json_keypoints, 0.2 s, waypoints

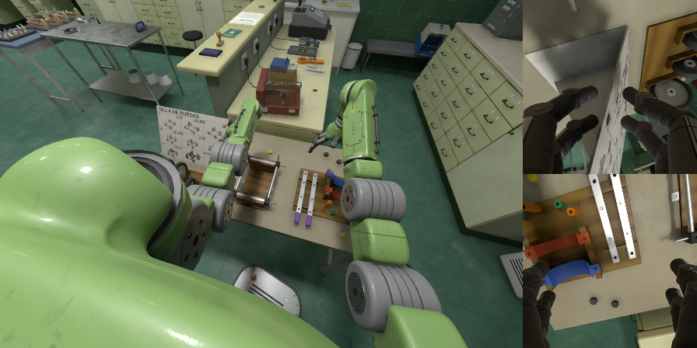R 635 35 254, 0 0 -100, 0 100 0, 126, tips 18 -74 147, 18 74 147, -18 74 147, -18 -74 147. L 548 515 135, -30 50 -81, -95 -9 30, 26, tips 18 21 147, 18 -21 147, -18 -21 147, -18 21 147. Base. Head 30 55. Camera 98 39 789, 49 28 -83, 50 -86 0
{"right": {"points": [635.1, 34.8, 374.0, 634.9, -38.4, 254.2, 635.0, 107.7, 253.9], "thumb": [18.4, -73.8, 146.7], "index": [18.4, 73.6, 146.7], "middle": [-18.4, 73.6, 146.7], "ring": [-18.4, -73.7, 146.7]}, "left": {"points": [584.7, 455.8, 233.0, 526.4, 513.5, 142.4, 570.1, 517.4, 128.5], "thumb": [18.4, 20.9, 146.6], "index": [18.4, -21.1, 146.8], "middle": [-18.4, -21.1, 146.8], "ring": [-18.4, 21.0, 146.8]}, "base": [0.0, 0.0, 0.000], "head": [0.528, 0.968]}

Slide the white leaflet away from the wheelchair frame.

{"right": {"points": [635.3, 34.5, 373.8, 635.0, -38.9, 254.0, 635.0, 107.2, 253.7]}, "left": {"points": [581.1, 466.9, 228.3, 522.8, 524.7, 137.8, 567.0, 528.6, 123.8], "thumb": [18.4, 21.4, 146.6], "index": [18.4, -21.3, 147.0], "middle": [-18.4, -21.4, 147.0], "ring": [-18.4, 21.3, 147.0]}, "base": [0.0, 0.1, 0.000]}
